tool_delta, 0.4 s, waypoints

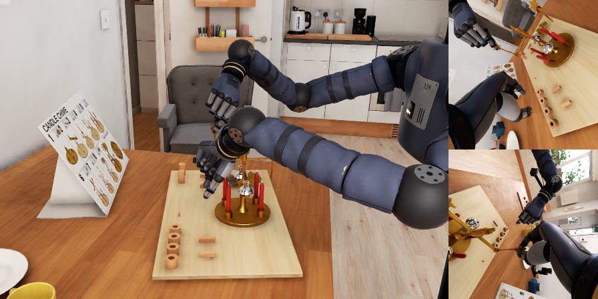R -19 326 1046, -48 87 -13, 13 -8 -99, 0, tips 16 40 124, 17 54 125, 6 45 63, -10 43 56, -22 42 51. L -32 407 860, -43 90 3, 7 7 -100, 19, tips 15 -23 125, 15 -70 126, 7 -43 74, -10 -40 66, -21 -39 60. Base. Camera 592, 0 35 94, 100 -1 0

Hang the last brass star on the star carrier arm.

R505499509500499501500t502509497i501491497m500500500r500500500l500500500 L500500500500500500499t500500500i500500500m500500500r500500500l500500500 B500500500
